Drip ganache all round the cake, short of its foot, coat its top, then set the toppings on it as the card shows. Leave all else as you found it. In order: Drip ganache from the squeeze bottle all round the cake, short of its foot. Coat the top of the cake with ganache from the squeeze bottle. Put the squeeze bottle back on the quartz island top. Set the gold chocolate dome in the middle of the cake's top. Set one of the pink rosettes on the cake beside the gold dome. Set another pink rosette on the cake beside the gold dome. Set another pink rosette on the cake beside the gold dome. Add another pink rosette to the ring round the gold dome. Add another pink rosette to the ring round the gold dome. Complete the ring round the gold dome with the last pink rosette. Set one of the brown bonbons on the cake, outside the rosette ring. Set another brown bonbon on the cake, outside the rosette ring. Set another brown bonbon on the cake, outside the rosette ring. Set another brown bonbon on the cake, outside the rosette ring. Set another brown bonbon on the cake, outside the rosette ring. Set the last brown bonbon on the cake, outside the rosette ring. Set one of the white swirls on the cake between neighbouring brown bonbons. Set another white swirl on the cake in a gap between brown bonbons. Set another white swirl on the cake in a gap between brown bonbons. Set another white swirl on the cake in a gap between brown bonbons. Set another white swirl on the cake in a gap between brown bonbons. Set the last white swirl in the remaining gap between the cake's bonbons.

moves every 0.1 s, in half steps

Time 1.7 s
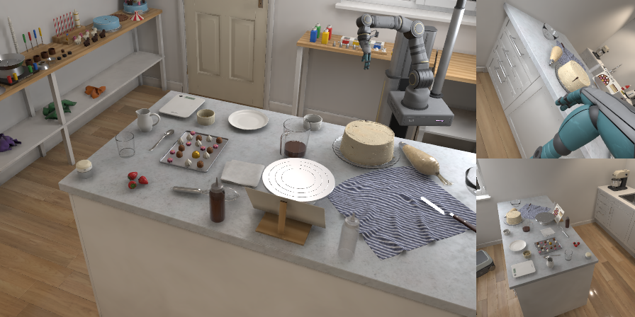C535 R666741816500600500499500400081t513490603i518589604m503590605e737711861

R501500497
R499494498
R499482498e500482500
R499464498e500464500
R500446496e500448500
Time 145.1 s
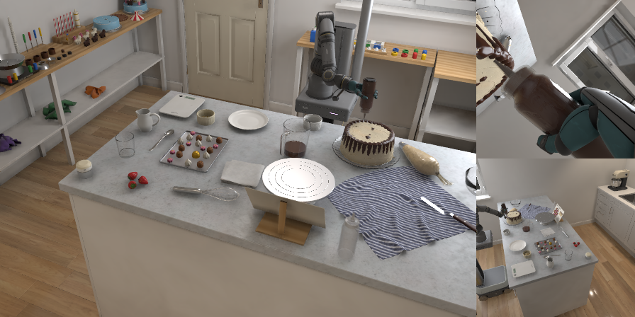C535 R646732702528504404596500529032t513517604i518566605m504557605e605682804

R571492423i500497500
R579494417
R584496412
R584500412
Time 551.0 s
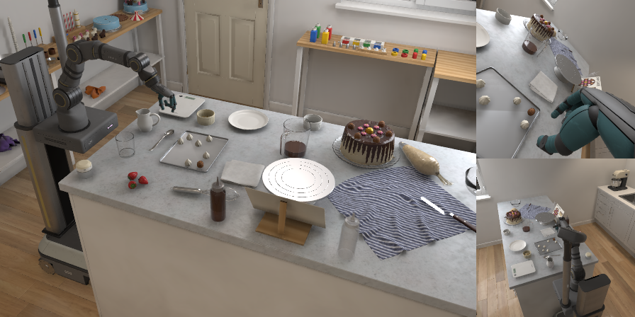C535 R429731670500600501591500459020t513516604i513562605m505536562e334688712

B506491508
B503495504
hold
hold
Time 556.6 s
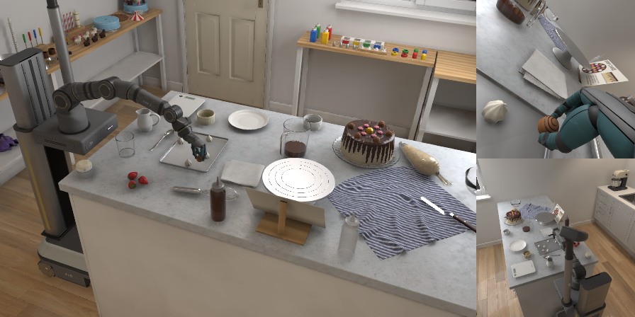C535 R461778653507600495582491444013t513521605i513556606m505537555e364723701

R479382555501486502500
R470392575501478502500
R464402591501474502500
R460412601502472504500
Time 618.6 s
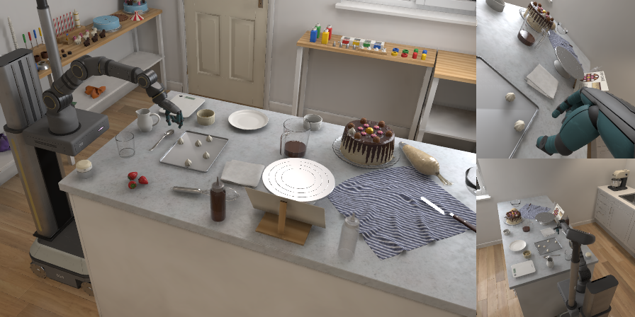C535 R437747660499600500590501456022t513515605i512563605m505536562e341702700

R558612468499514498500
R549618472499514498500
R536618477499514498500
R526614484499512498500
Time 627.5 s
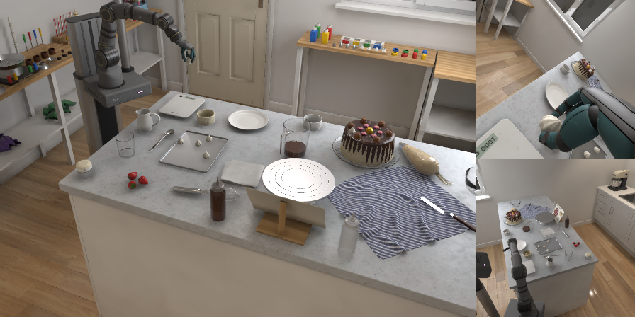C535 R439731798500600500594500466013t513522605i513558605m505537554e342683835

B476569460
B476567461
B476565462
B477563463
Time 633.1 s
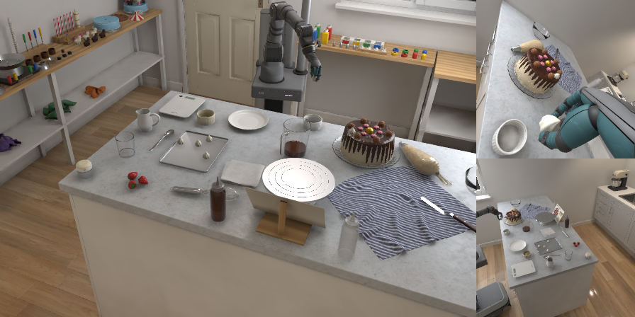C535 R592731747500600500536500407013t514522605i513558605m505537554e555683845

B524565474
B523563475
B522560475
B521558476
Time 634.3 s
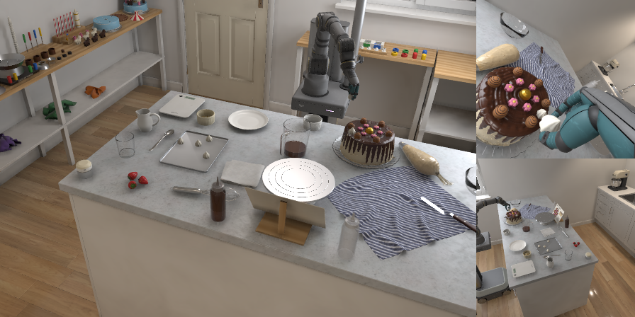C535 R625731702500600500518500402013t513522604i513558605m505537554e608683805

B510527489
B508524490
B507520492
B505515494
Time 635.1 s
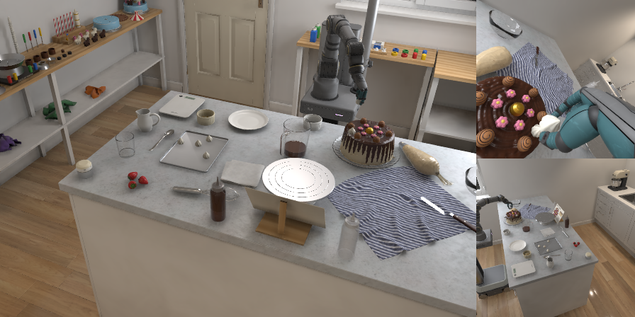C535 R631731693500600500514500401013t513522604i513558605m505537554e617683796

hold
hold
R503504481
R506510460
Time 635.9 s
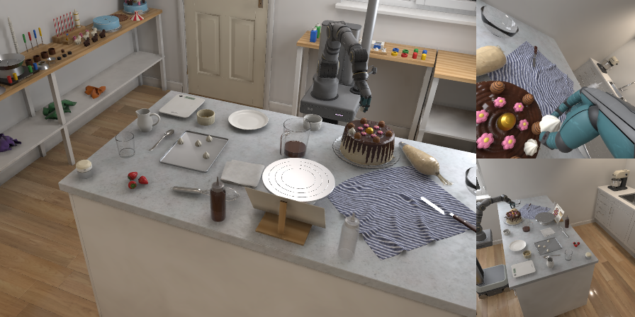C535 R634735680500600501514501401013t513522604i513558605m505537554e617689783

R521572394498504501500
R518586409
R513596435
R505600463
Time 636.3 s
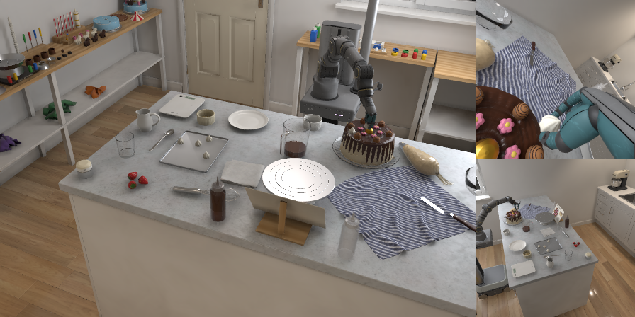C535 R637748665500600501512501401013t513522604i513558605m505537554e619700768

R502586484
R498566495
R497542499
R498520501
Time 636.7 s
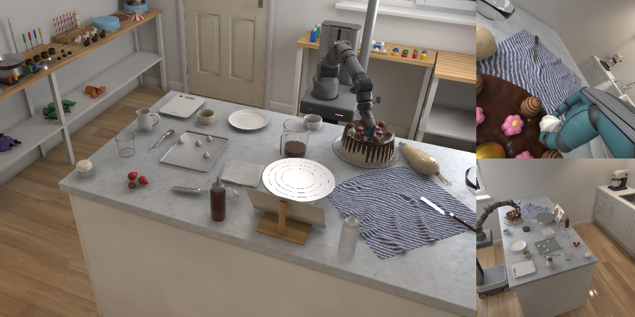C535 R637759663500600500512500401013t513522604i513558605m505537554e619703765

hold
hold
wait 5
R496498502
hold
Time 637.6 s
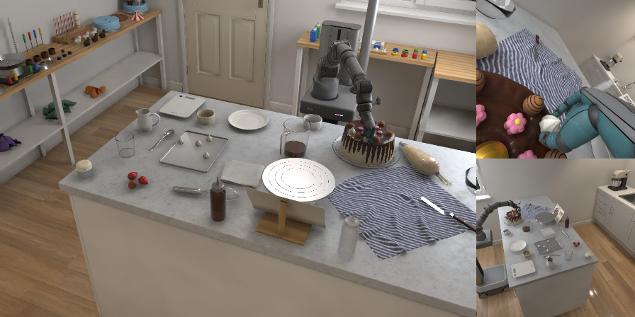C535 R637760663500600500512500401013t513522604i513558605m505537554e619703765

hold
R498498501
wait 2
R498500501t500504499i500497499
R498502501t500499500i500499500
Ri500501500
R498498501t500498500i500502500
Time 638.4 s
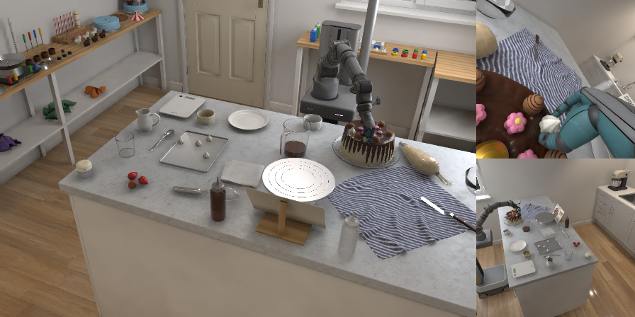C535 R637761663500600500512500401015t513521604i513559605m505537554e619703765

R498486501t500498500i500502500
R496470502t500498500i500502500
R491444504t500497500m500500502
R479424507m500499504
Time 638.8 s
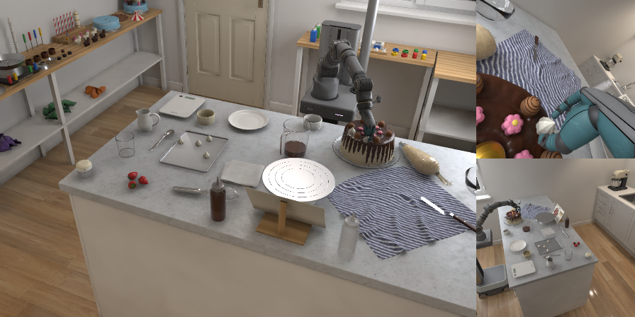C535 R637757663500600500512500401018t513519604i513561605m505537555e619702766

R450416520500506500500m500499506
R420420531502512499500m500500505
R394432543502520499500m500500504
R379442547500524500500
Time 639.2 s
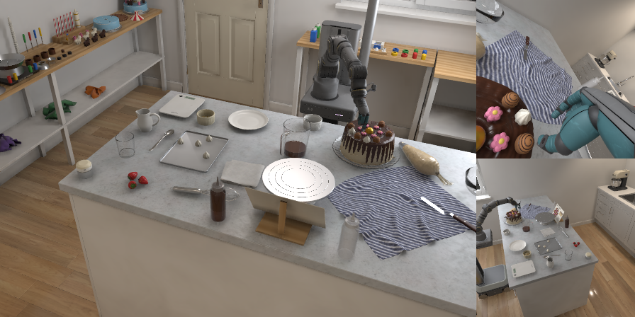C535 R627745667500600500507500400019t513517604i513562605m505537561e616697771

R371454551500528500500
R370460551500530500500m500500501
R368466552500532500500
R365470551500534500500
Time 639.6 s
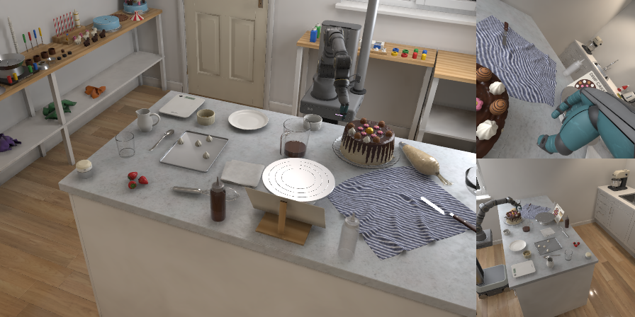C535 R607738674500600500492500400019t513517604i513562605m505536562e612691779

R365472551500534500500
R363474552500534500500
R364478554502534499500
R366480553502532499500
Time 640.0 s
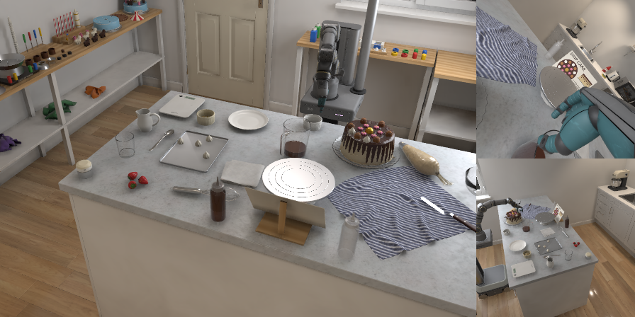C535 R586734682500600500474500404019t513517604i513562605m505536562e609688785

R373482550500528500500
R382484546501522502500
R403488539500516500500
R423490530500512500500
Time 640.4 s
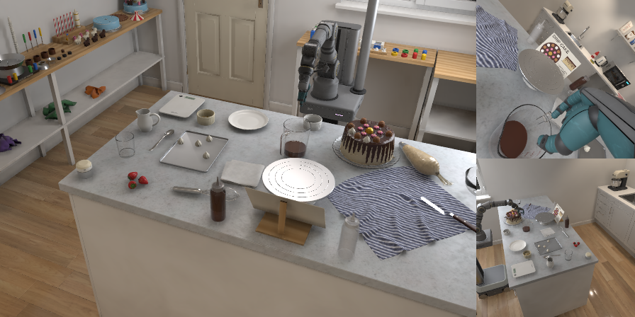C535 R568732690500600500461500408019t513517604i513562605m505536562e605688787

R452496519
hold
hold
hold
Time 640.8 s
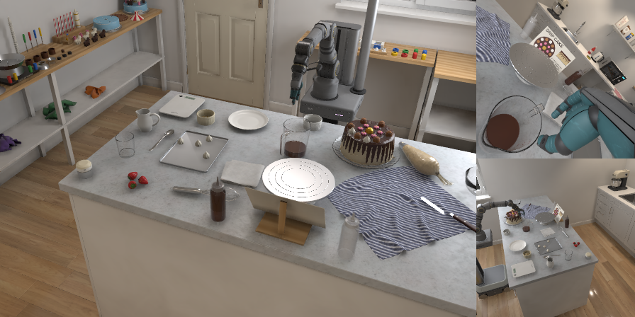C535 R562731692500600500458500409019t513517604i513562605m505536562e604688788

hold
hold
B500499500
B499496501
B498492502
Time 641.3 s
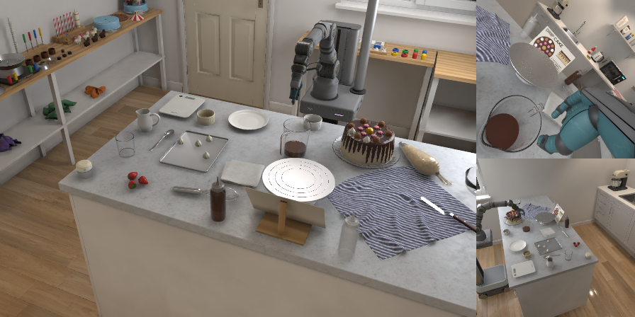C535 R562731692500600500458500409019t513517604i513562605m505536562e604688788

R496498502 B497487504
B496482505
B495478506
B494474507
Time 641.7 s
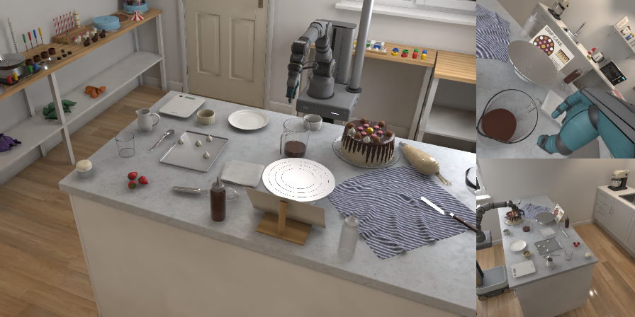C535 R558731696500600500460500409019t513517604i513562605m505536562e598688792

B494470508
B493466509
B492462510
B490458512
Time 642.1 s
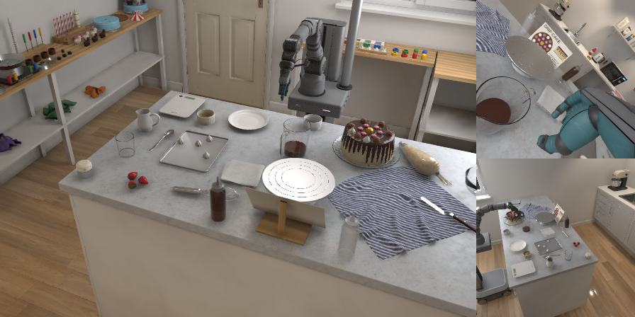C535 R549731702500600500462500407019t513517604i513562605m505536562e587688800

B490454513
B489450513
B489447514
B488444515
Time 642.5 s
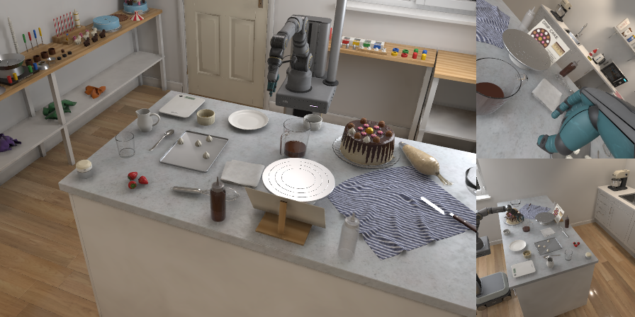C535 R537731712500600500466500406019t513517604i513562605m505536562e571688811

B488441516
B487438517
B487436517
B486434518
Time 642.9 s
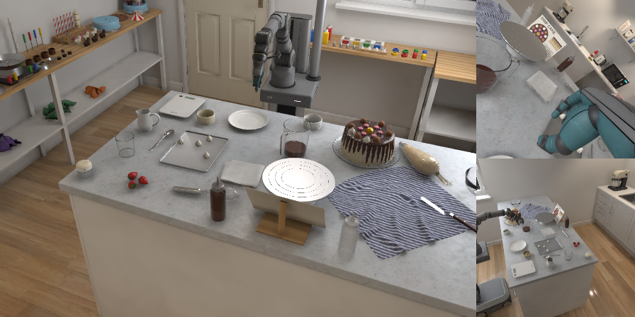C535 R521731723500600500470500404019t513517604i513562605m505536562e550688823

B485431519
B485429519
B485428519
B485427520
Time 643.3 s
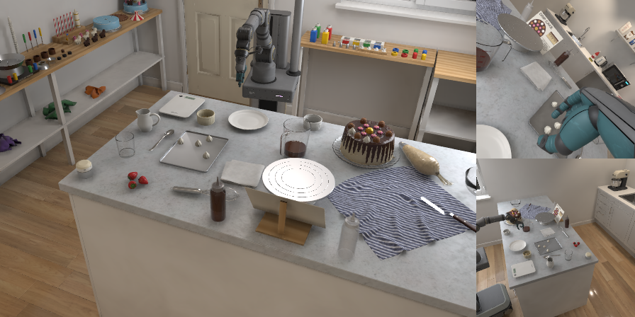C535 R502731734500600500476500403019t513517604i513562605m505536562e525688836

B485426520
B484425520
B484425520
B484424521
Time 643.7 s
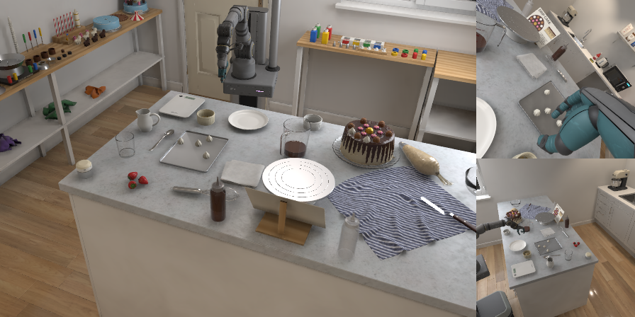C535 R481731746500600500482500402019t513517604i513562605m505536562e498688848

B485424521
B485425520
B484426520
B484426520
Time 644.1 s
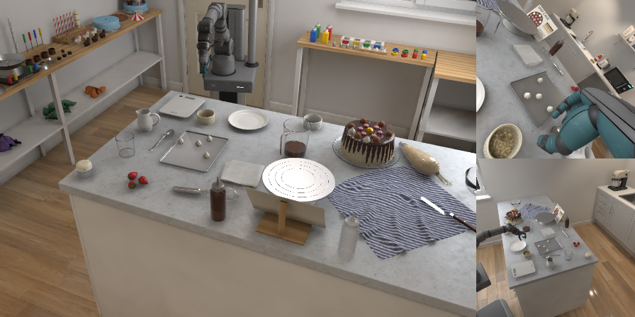C535 R459731755500600500488500401019t513517604i513562605m505536562e470688859

B485427520
B485429519
B485431518
B486432518
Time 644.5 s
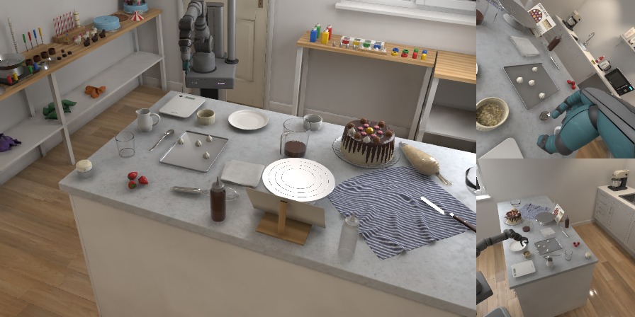C535 R438731764500600500493500400019t513517604i513562605m505536562e443688868

B487434518
B487437517
B487440516
B488442516
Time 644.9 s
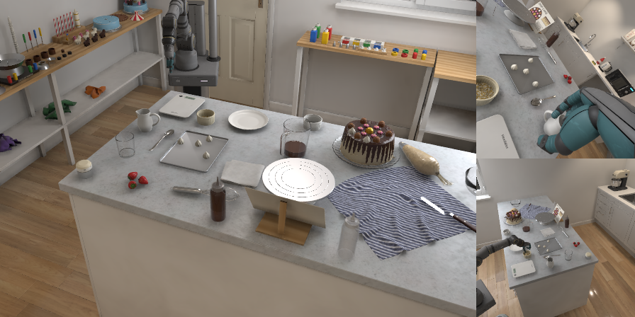C535 R418731770500600500498500400019t513517604i513562605m505536562e418688874

B488445515
B489449514
B490452513
B491456512
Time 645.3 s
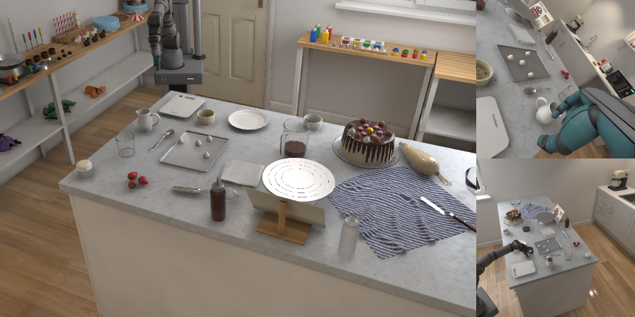C535 R402731774500600500503500400019t513517604i513562605m505536562e398688878

B491460511
B492464510
B493467509
B494471507
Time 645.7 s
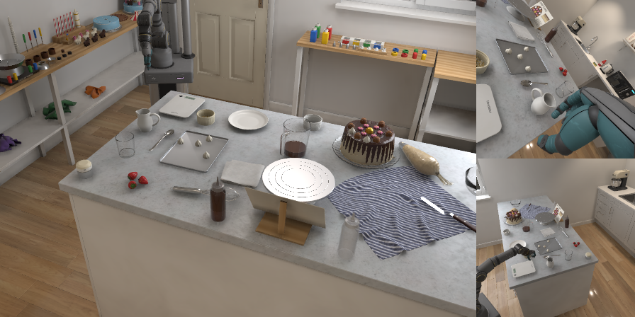C535 R391731777500600500506500400019t513517604i513562605m505536562e383688881

B494476506
B495480505
B497485505
B498489503
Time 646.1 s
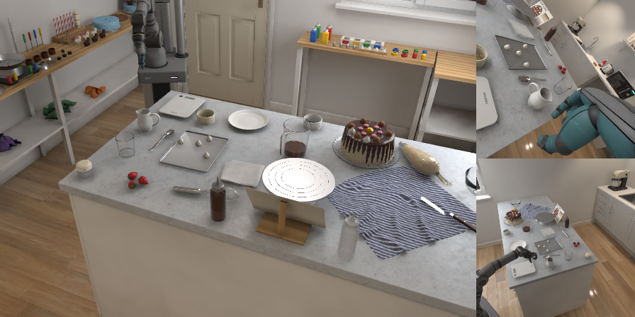C535 R384731778500600500507500400019t513517604i513562605m505536562e375688882

B498494502
hold
hold
hold
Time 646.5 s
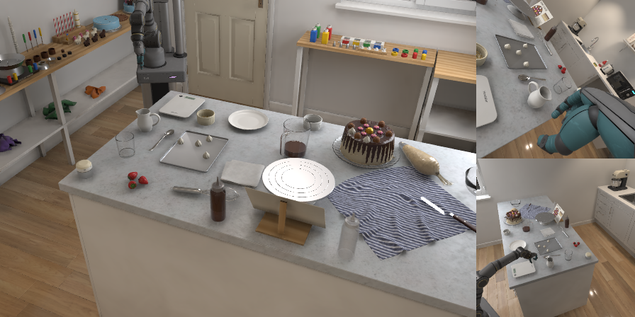C535 R383731779500600500508500400019t513517604i513562605m505536562e374688883

hold
hold
hold
B502497503
B505492507
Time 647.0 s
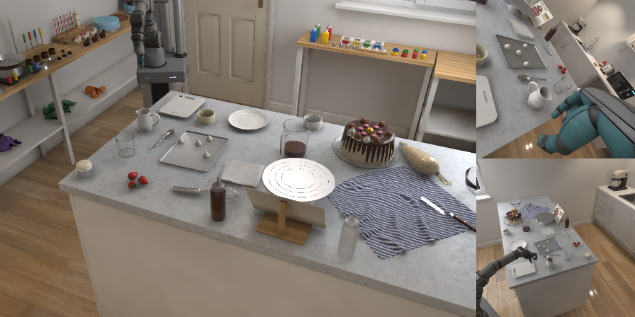C535 R384731779500600500508500400019t513517604i513562605m505536562e373688882

B508487511
B511482515
B514477519
B517473523
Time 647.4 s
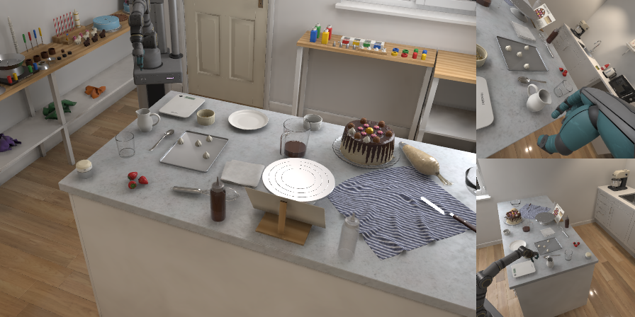C535 R383731774500600500512500401019t513517604i513562605m505536562e369688877

B520469527
B522465530
B525460534
B528456537
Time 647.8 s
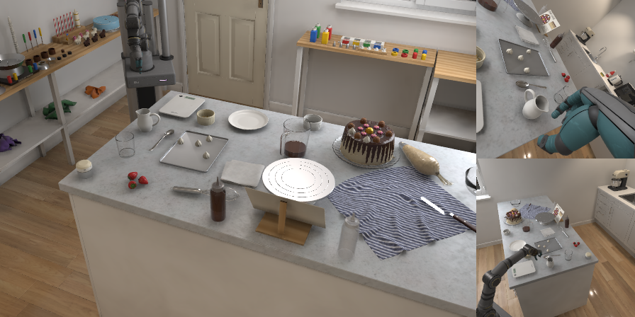C535 R383731765500600500521500402019t513517604i513562605m505536562e360688866

B531453540
B532451543
B534448546
B536445548
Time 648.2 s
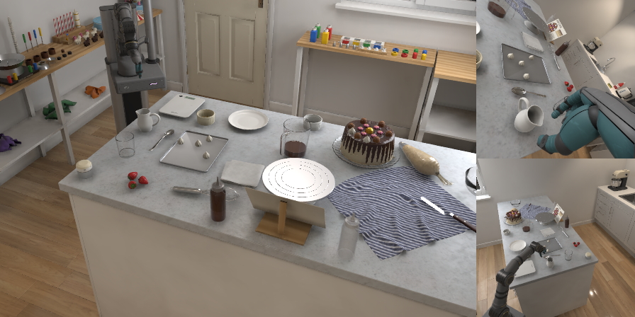C535 R385731751500600500533500406019t513517604i513562605m505536562e349688849

B538442550
B540441551
B541439553
B541438554
